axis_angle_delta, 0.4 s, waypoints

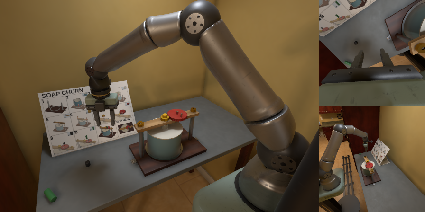R 505 354 1005, 0 0 -100, -41 -91 0, 46. Camera -114 441 1401, 78 -41 -47, -46 -89 1

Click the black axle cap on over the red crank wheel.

position: 1.7 9.4 -12.3; rotation: 0.02 -0.01 1.00 8.4
